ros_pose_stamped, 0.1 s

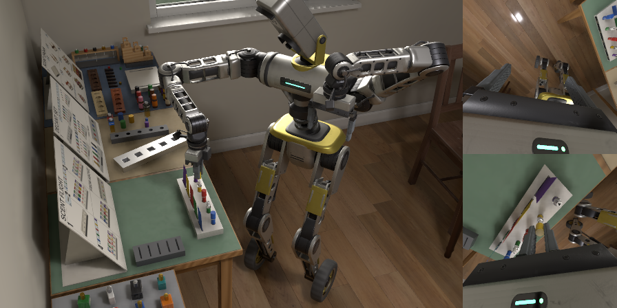R 428 -200 906, 0 0 -100, -97 -22 0, 17. L 337 222 1190, 0 0 -100, 0 -100 0, 110. Base. Camera 1532 627 2015, -68 -43 -60, -53 85 0
right_pose: {position: {x: 0.4277, y: -0.1995, z: 0.9058}, orientation: {x: -0.782, y: 0.623, z: -0.001, w: 0.001}}
right_gripper: {position: 0.0167}
left_pose: {position: {x: 0.3374, y: 0.2216, z: 1.1904}, orientation: {x: 1.000, y: 0.001, z: 0.000, w: 0.000}}
left_gripper: {position: 0.1100}
base: {forward: 0.0000, left: 0.0000, turn_left: 0.000}

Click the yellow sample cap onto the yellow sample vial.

right_pose: {position: {x: 0.4273, y: -0.1982, z: 0.8878}, orientation: {x: -0.783, y: 0.622, z: -0.001, w: 0.002}}
right_gripper: {position: 0.0000}
left_pose: {position: {x: 0.3375, y: 0.2216, z: 1.1904}, orientation: {x: 1.000, y: 0.001, z: 0.000, w: 0.000}}
